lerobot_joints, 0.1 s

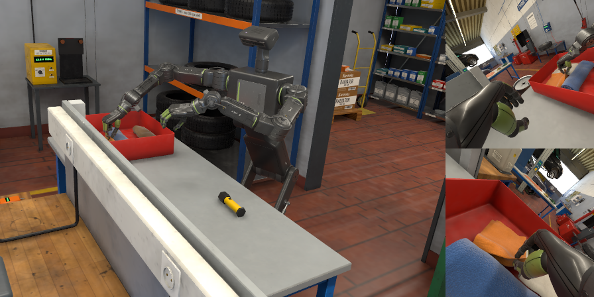R joints 93 77 -112 87 58 -34 47, 535 -522 907, 12 -4 -99, 95 -27 13, 0, tips 15 38 123, 17 54 125, 7 45 63, -10 43 56, -22 42 51. L joints 76 16 -63 83 73 -50 12, 567 -102 1080, 8 -41 -91, -60 70 -37, 32, tips 15 -24 124, 21 -70 125, 4 -70 125, -13 -71 121, -27 -73 109. Torso joints 429. Base. Camera 1909 1077 1670, -78 -52 -36, -58 81 8
{"right_j1.pos": 92.7, "right_j2.pos": 77.4, "right_j3.pos": -111.6, "right_j4.pos": 87.5, "right_j5.pos": 58.1, "right_j6.pos": -34.2, "right_j7.pos": 47.1, "right_grip.pos": 0, "right_thumb_x.pos": 15.3, "right_thumb_y.pos": 38.0, "right_thumb_z.pos": 123.4, "right_index_x.pos": 17.2, "right_index_y.pos": 54.3, "right_index_z.pos": 124.7, "right_middle_x.pos": 6.7, "right_middle_y.pos": 44.6, "right_middle_z.pos": 63.0, "right_ring_x.pos": -9.9, "right_ring_y.pos": 42.8, "right_ring_z.pos": 55.9, "right_little_x.pos": -22.1, "right_little_y.pos": 41.9, "right_little_z.pos": 51.2, "left_j1.pos": 75.9, "left_j2.pos": 16.5, "left_j3.pos": -62.9, "left_j4.pos": 82.6, "left_j5.pos": 73.5, "left_j6.pos": -50.2, "left_j7.pos": 12.1, "left_grip.pos": 33, "left_thumb_x.pos": 14.6, "left_thumb_y.pos": -23.9, "left_thumb_z.pos": 123.9, "left_index_x.pos": 20.9, "left_index_y.pos": -70.5, "left_index_z.pos": 125.5, "left_middle_x.pos": 3.9, "left_middle_y.pos": -70.5, "left_middle_z.pos": 125.1, "left_ring_x.pos": -12.5, "left_ring_y.pos": -71.1, "left_ring_z.pos": 121.4, "left_little_x.pos": -27.3, "left_little_y.pos": -72.9, "left_little_z.pos": 109.0, "t1.pos": 429.0, "forward.pos": 0.0, "left.pos": 0.0, "turn_left.pos": 0.0}

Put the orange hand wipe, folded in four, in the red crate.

{"right_j1.pos": 92.5, "right_j2.pos": 76.7, "right_j3.pos": -111.8, "right_j4.pos": 86.8, "right_j5.pos": 60.1, "right_j6.pos": -35.7, "right_j7.pos": 46.6, "right_grip.pos": 0, "right_thumb_x.pos": 16.2, "right_thumb_y.pos": 46.9, "right_thumb_z.pos": 120.4, "right_index_x.pos": 18.3, "right_index_y.pos": 45.8, "right_index_z.pos": 121.6, "right_middle_x.pos": 6.7, "right_middle_y.pos": 44.7, "right_middle_z.pos": 63.0, "right_ring_x.pos": -9.9, "right_ring_y.pos": 43.0, "right_ring_z.pos": 55.6, "right_little_x.pos": -21.7, "right_little_y.pos": 41.5, "right_little_z.pos": 51.4, "left_j1.pos": 75.9, "left_j2.pos": 16.5, "left_j3.pos": -62.9, "left_j4.pos": 82.6, "left_j5.pos": 73.4, "left_j6.pos": -50.2, "left_j7.pos": 12.1, "left_grip.pos": 33, "left_thumb_x.pos": 14.7, "left_thumb_y.pos": -23.7, "left_thumb_z.pos": 123.9, "left_index_x.pos": 20.9, "left_index_y.pos": -70.5, "left_index_z.pos": 125.5, "left_middle_x.pos": 4.0, "left_middle_y.pos": -70.5, "left_middle_z.pos": 125.1, "left_ring_x.pos": -12.5, "left_ring_y.pos": -71.1, "left_ring_z.pos": 121.4, "left_little_x.pos": -27.3, "left_little_y.pos": -73.0, "left_little_z.pos": 109.0, "t1.pos": 429.0, "forward.pos": 0.0, "left.pos": 0.0, "turn_left.pos": 0.0}
